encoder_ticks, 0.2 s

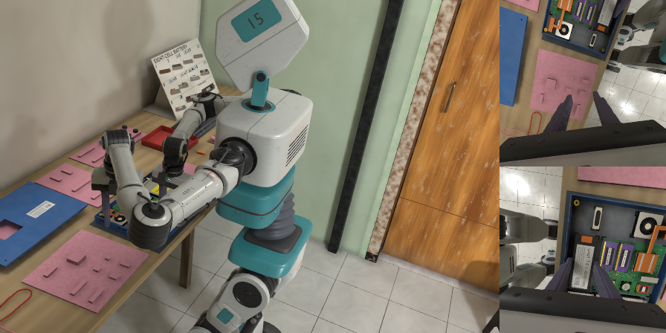R joints 76 1 -96 102 -105 87 13, 302 73 28, 0 0 -100, 100 -1 0, 51. L joints 93 88 -82 132 -82 98 -20, 305 355 175, 0 -1 -100, -90 -44 1, 51. Torso joints 362. Base. Camera -409 1313 1094, 29 -81 -51, -91 -40 12
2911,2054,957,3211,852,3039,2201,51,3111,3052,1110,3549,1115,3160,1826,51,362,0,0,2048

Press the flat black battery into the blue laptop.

2910,2055,957,3212,852,3038,2200,40,3111,3052,1110,3549,1115,3160,1825,51,362,0,0,2048
